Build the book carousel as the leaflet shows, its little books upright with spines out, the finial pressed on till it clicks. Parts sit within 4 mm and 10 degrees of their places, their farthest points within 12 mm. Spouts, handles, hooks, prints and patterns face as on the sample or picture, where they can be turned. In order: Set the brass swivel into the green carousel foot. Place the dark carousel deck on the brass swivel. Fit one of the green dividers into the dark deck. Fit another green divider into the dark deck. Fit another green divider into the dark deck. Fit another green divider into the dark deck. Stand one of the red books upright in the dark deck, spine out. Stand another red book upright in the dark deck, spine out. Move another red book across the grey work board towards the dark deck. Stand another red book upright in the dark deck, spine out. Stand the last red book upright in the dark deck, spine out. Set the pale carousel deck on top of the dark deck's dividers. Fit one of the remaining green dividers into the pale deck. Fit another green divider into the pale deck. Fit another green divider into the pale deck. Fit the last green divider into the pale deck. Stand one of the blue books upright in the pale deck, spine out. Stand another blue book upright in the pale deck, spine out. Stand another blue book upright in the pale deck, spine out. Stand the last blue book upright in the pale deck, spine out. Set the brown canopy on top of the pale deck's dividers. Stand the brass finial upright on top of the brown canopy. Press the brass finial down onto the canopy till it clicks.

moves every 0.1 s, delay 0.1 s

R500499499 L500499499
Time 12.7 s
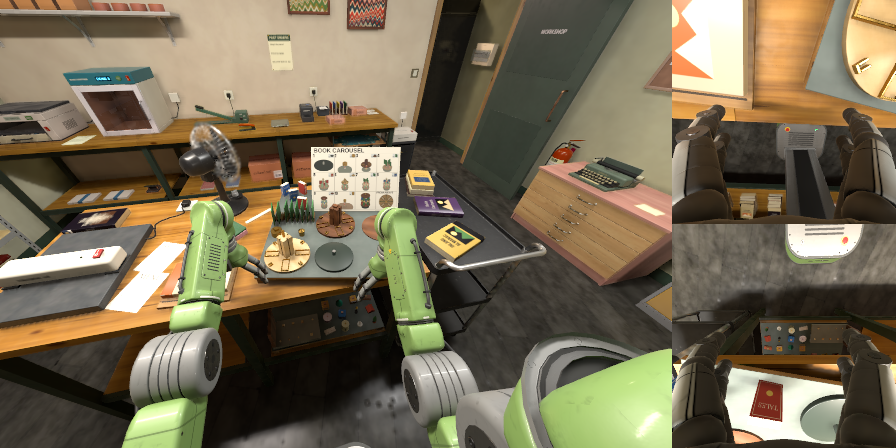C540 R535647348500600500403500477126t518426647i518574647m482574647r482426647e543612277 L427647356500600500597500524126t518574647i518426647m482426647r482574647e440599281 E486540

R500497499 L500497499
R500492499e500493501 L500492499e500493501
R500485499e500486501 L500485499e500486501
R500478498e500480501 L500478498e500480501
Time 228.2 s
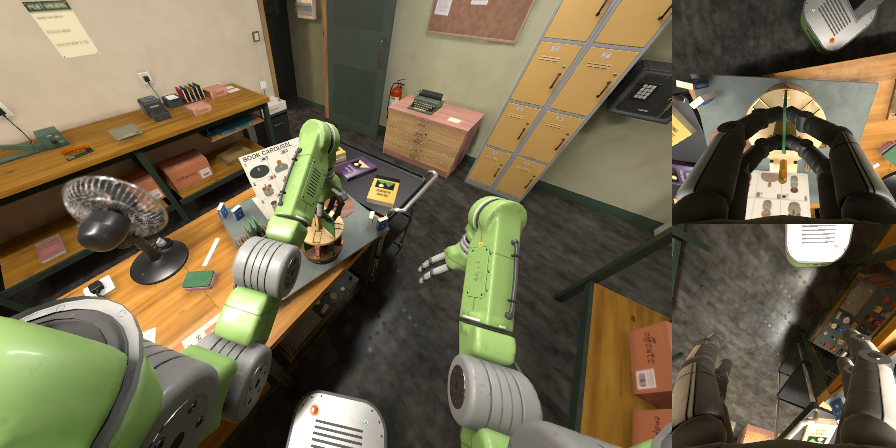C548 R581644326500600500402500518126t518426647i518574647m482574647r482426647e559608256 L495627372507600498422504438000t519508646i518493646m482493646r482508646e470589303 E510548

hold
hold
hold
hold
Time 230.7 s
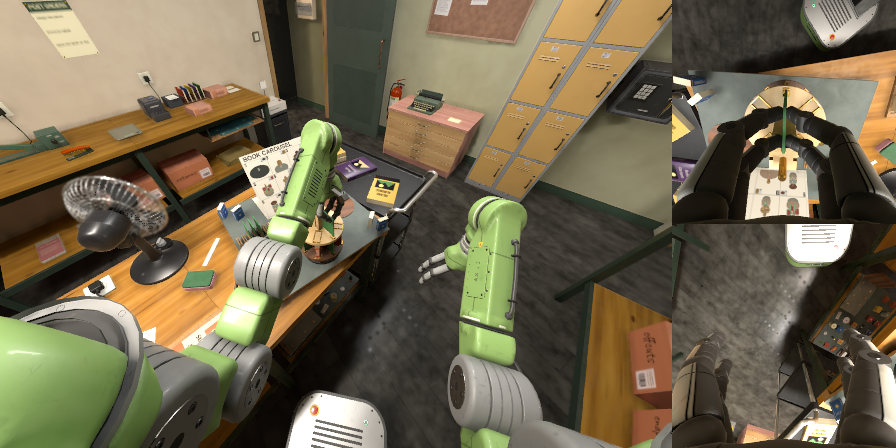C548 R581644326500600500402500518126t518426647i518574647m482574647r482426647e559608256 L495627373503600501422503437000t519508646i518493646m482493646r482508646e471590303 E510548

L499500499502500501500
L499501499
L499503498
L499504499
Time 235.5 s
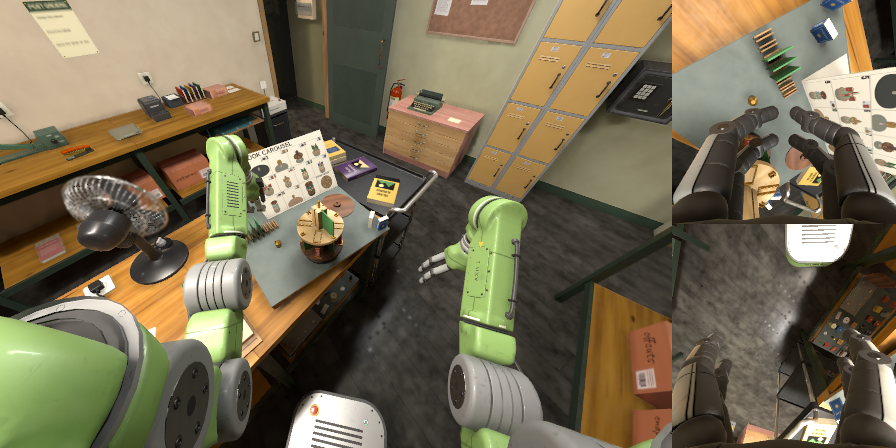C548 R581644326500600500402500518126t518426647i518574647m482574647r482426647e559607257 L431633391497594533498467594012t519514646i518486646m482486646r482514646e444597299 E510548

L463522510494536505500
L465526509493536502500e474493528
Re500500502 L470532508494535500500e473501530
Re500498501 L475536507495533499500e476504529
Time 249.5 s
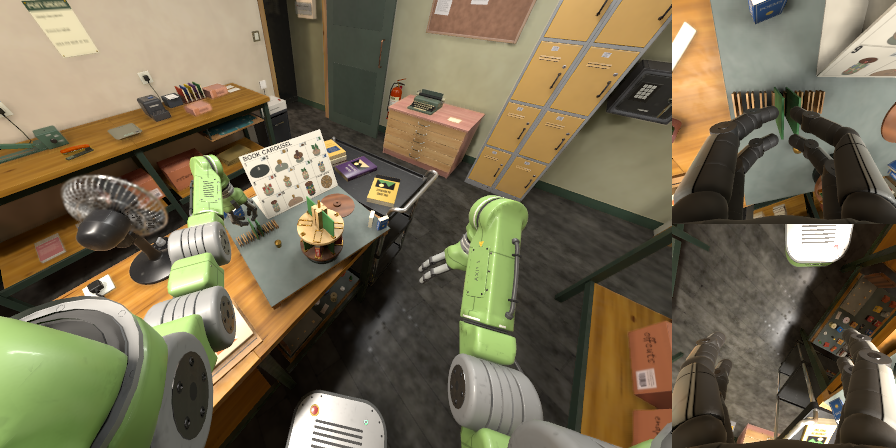C548 R581644326500600500402500518126t518426647i518574647m482574647r482426647e559607256 L415660400516598513578480559012t519514646i518486647m482486646r482514646e430597319 E510548

hold
hold
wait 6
L502499498
hold
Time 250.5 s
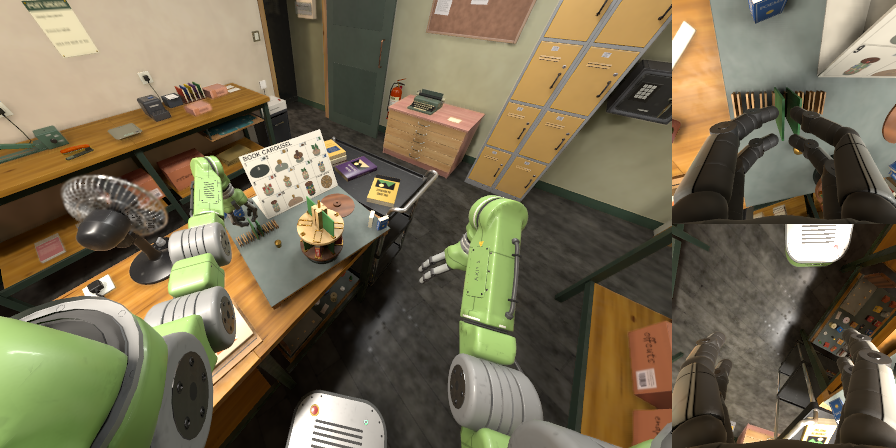C548 R581644326500600500402500518126t518426647i518574647m482574647r482426647e559607256 L415660400516598513578480559012t519514646i518486647m482486646r482514646e430597319 E510548

hold
L501498499
hold
Le500495502
L500502498
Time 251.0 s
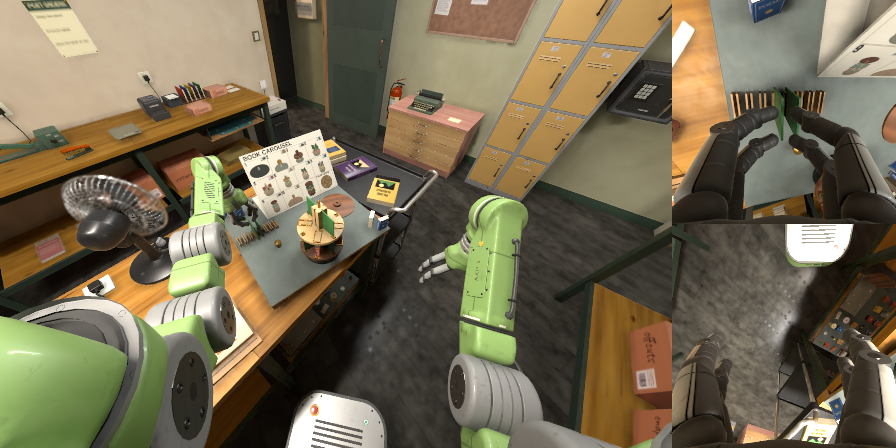C548 R581644326500600500402500518126t518426647i518574647m482574647r482426647e559607256 L415660400516598513578480559012t519514646i518486647m482486646r482514646e430597319 E510548

L500505498
L501509498
L501508499501499500500
L501507499
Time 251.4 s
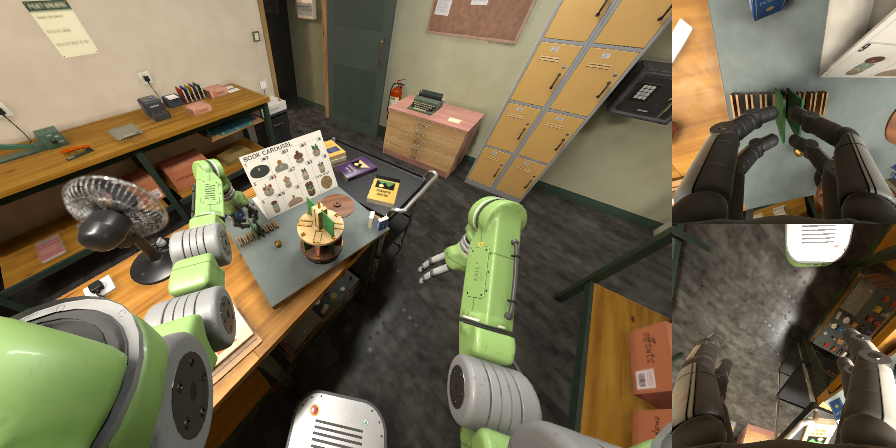C548 R581644326500600500402500518126t518426647i518574647m482574647r482426647e559608256 L415663400516598513578480559012t519514646i518486647m482486646r482514646e430598319 E510548

L500507498
hold
L501500498
hold
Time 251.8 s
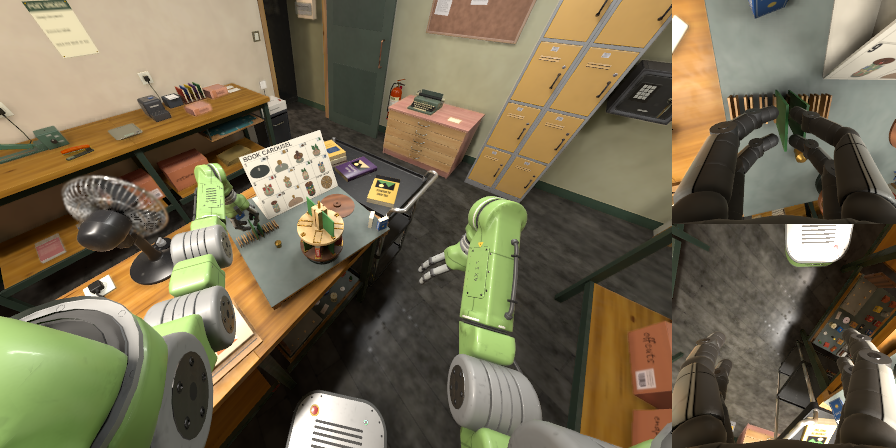C548 R581644326500600500402500518126t518426647i518574647m482574647r482426647e559608256 L415666400516598513577479560012t519514646i518486647m482486646r482514646e430599319 E510548

hold
L501500498t500498500i500503500m500502500r500498500
L501501498t500496500i500505500m500504500r500496500
Lr500496500
Lt500496500i500505500m500504500r500495500
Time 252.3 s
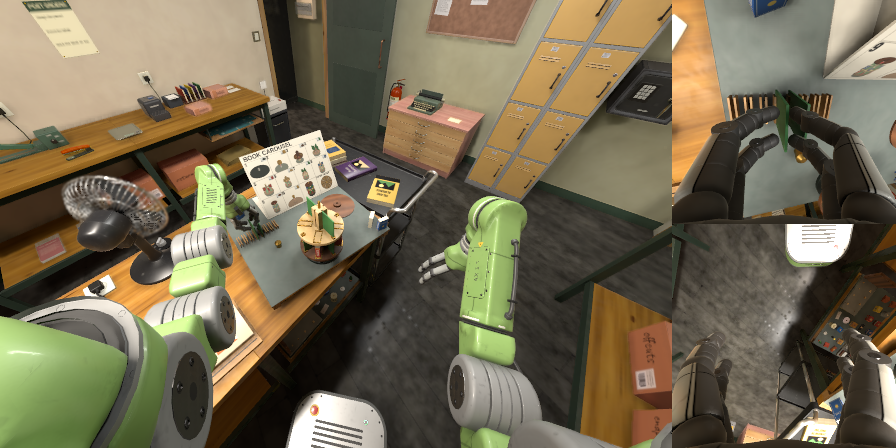C548 R581644326500600500402500518126t518426647i518574647m482574647r482426647e559608256 L415667400516598513577479560006t519511646i518489647m482488646r482512646e430600319 E510548

Lt500496500i500505500m500504500r500495500
Lt500496500i500505500m500504500r500495500
Lt500499500i500502499m500501500r500499500
L501498498t500496498i500508496m500507497r500493497
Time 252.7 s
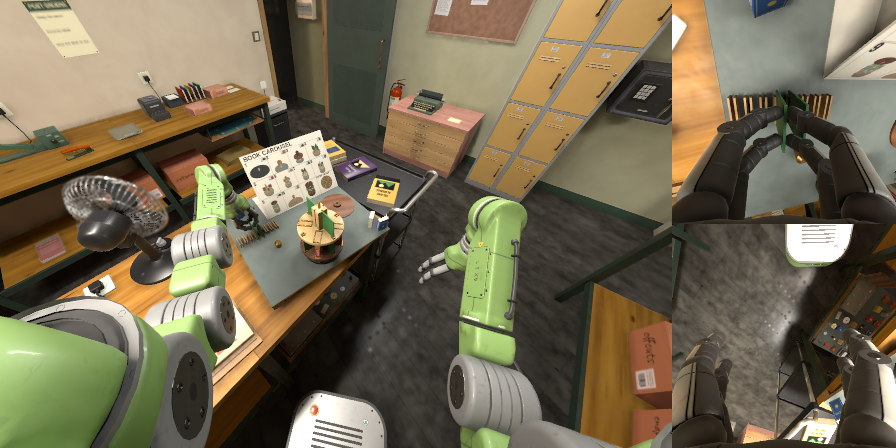C548 R581644326500600500402500518126t518426647i518574647m482574647r482426647e559608256 L415667400516598513577479560001t519509647i518491648m482491647r482508647e430600319 E510548

L501492498t500491495i500514492m500513493r500487493
L501484499t500489494i500517491m500516492r500483491
L501481498r500484492
L502483496500499500500
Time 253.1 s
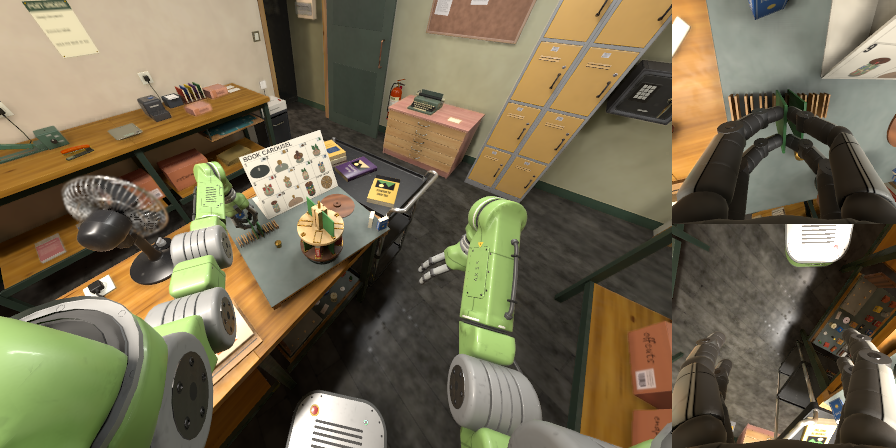C548 R581644326500600500402500518126t518426647i518574647m482574647r482426647e559608256 L415664400516598513577479560000t519508646i518493646m482492646r482507646e430599318 E510548

L504483491501495501500
L508481485502490501500r500485493
L515475476504482502500e516529469
L522468470507475502500e522534461
